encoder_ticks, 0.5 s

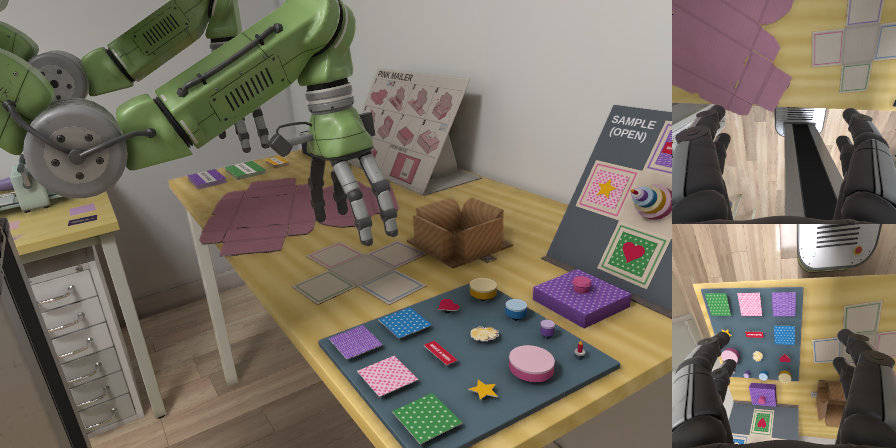R joints 5 -48 76 86 116 145 27, 368 -246 200, 4 -11 -99, 3 99 -11, 121, tips 18 -69 147, 18 69 147, -18 69 147, -18 -69 147. L joints -9 -56 94 79 111 158 -150, 357 153 249, 0 0 -100, 0 -100 0, 126, tips 18 74 147, 18 -74 147, -18 -74 147, -18 74 147. Torso joints 815. Base. Camera 58 -827 476, 40 83 -39, 87 -48 -10
2099,1499,2914,3029,3368,3695,2357,121,18,-69,147,18,69,147,-18,69,147,-18,-69,147,1942,1405,3115,2949,3311,3848,344,126,18,74,147,18,-74,147,-18,-74,147,-18,74,147,815,0,0,2048

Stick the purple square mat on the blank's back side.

2107,1511,2886,3039,3379,3689,2357,88,18,-54,147,18,47,147,-18,47,147,-18,-47,147,1942,1405,3115,2949,3311,3848,345,126,18,74,147,18,-74,147,-18,-74,147,-18,74,147,815,0,0,2048
